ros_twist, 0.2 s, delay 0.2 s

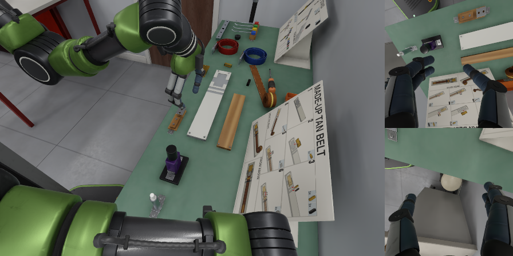R 635 -246 988, 0 0 -100, 100 0 0, 126, tips 0 -75 146, 12 74 147, -12 74 147. L 606 127 1136, -3 -3 -100, 64 77 -4, 55, tips 0 37 145, 12 -36 147, -12 -36 147. Base. Camera 614 -277 1507, 1 61 -79, 100 -2 -1

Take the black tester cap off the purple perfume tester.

right_twist: {linear: {x: 0.003, y: 0.001, z: -0.002}, angular: {x: 0.00, y: 0.00, z: 0.00}}
right_gripper: {position: 0.126}
right_thumb: {thumb_x: 0.000, thumb_y: 0.000, thumb_z: 0.000}
right_index: {index_x: 0.000, index_y: 0.000, index_z: 0.000}
right_middle: {middle_x: 0.000, middle_y: 0.000, middle_z: 0.000}
left_twist: {linear: {x: 0.000, y: -0.002, z: 0.000}, angular: {x: 0.00, y: 0.00, z: 0.00}}
left_gripper: {position: 0.055}
left_thumb: {thumb_x: 0.000, thumb_y: 0.000, thumb_z: 0.000}
left_index: {index_x: 0.000, index_y: 0.000, index_z: 0.000}
left_middle: {middle_x: 0.000, middle_y: 0.000, middle_z: 0.000}
cmd_vel: {linear: {x: -0.018, y: 0.074}, angular: {z: -0.14}}
